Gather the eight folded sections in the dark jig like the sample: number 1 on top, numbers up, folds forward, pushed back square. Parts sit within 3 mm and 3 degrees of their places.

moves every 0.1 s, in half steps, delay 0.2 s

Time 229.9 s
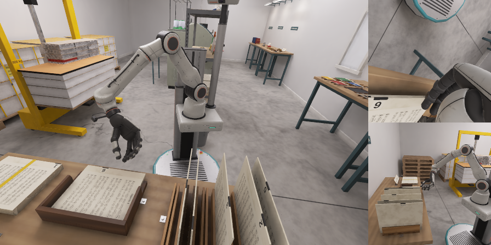C531 R441629386513538409569563536013t521550676i530584679m506584677r482585673l461588655e481524482

R584430467514514488500
R582432466512514489500
R582434466512514489500
R583430465511514487500
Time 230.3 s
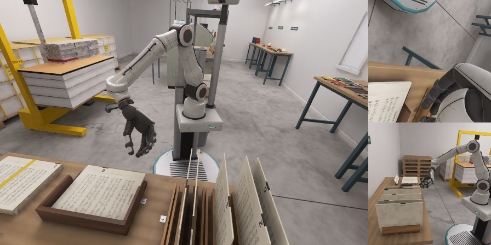C531 R459615378504548413578554533013t521550676i530584678m506584677r482585673l461588655e497515485

R582432466510514485500
R581432464510514485500
R581432464510512485500
R581434464510512485500
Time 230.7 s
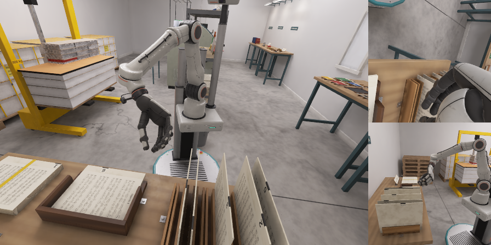C531 R477600371498557418586543527013t521550676i530584678m506584677r482585673l461588655e508511490

R582436463510514484500
R587440463510514484500
R589452462508514485500
R593462458507514483500
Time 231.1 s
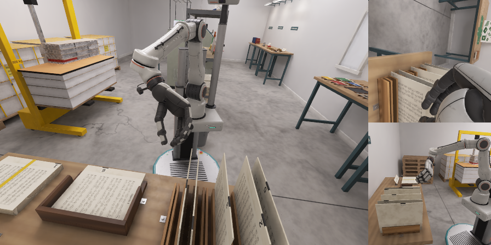C531 R495587363495564424593531520013t521550676i530584678m506584677r482585673l461588655e514509492

R596476459506514481500
R598486458506514481500
R598498458504514482500
R598506458504514482500
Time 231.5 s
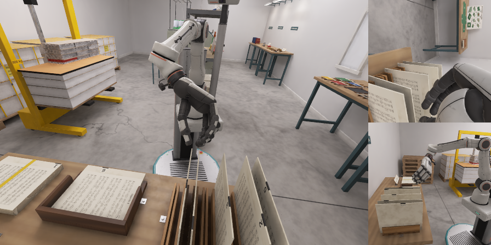C531 R516580355495570429598518510013t521550676i530584678m506584677r482585673l461588655e518509491

R598512458504512482500
R596514459502512483500
R596514459500512482500
R595514461500512482500
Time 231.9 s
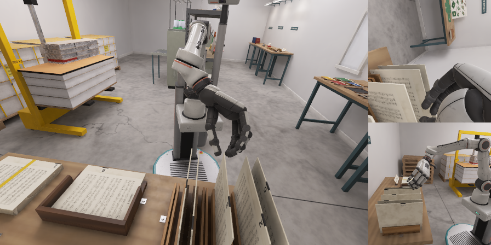C531 R538582345496575433600505500013t521550676i530584678m506584677r482585673l461588655e520511485

R590514461500512482500
R580512467499510485500
R558508476499508489500
R535504486498504492500
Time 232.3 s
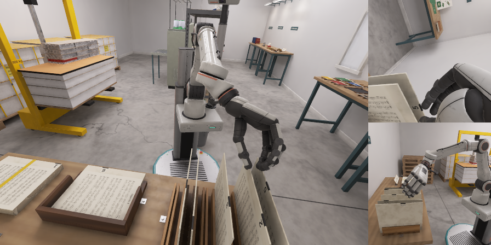C531 R559585337499576435599493490013t521550676i530584678m506584677r482585673l461588655e524513479

R512502493
R502502499
hold
hold
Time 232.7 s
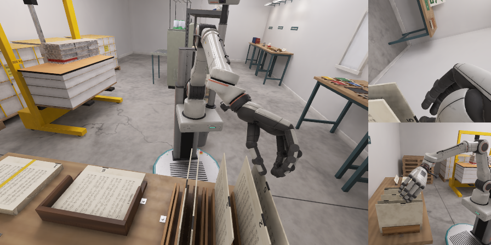C531 R566586334500576435598488487013t521550676i530584678m506584677r482585673l461588655e526514476

hold
hold
R496498502
R495500503
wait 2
